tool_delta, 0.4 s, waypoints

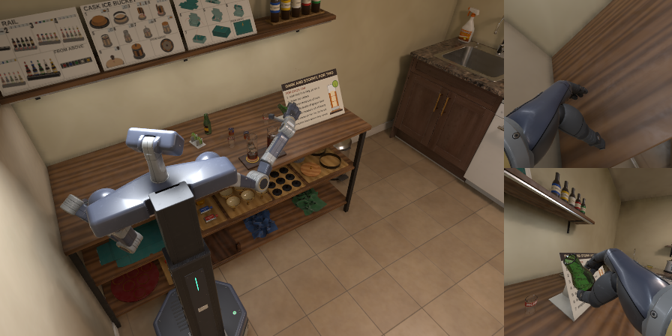R 166 1082 1675, -11 57 81, 51 -67 54, 38, tips 15 19 125, 24 71 125, 6 72 126, -10 43 56, -22 42 51. L -808 1265 1091, 3 100 2, 45 1 -89, 96, tips 15 12 123, 21 -106 124, 4 -106 125, -13 -107 122, -28 -104 102. Base. Camera 1328, -2 67 74, 100 3 0

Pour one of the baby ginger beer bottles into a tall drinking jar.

R518495517517497530485t504536489i498482495m500482493r500499500l500500500 L500500500500500500500 B500500500
